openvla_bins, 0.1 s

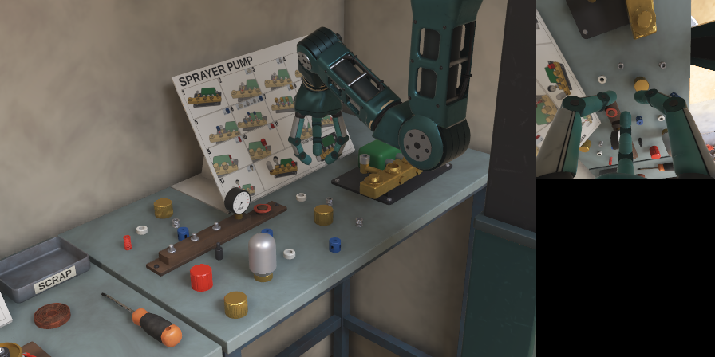R 99 -48 1421, 3 90 44, -2 44 -90, 32, tips 0 -24 152, 21 12 153, -21 12 153. Base. Camera 707, -3 -90 -44

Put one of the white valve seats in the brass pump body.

128 128 128 128 128 128 55 128 128 128 128 128 128 128 128 128 129 128 123
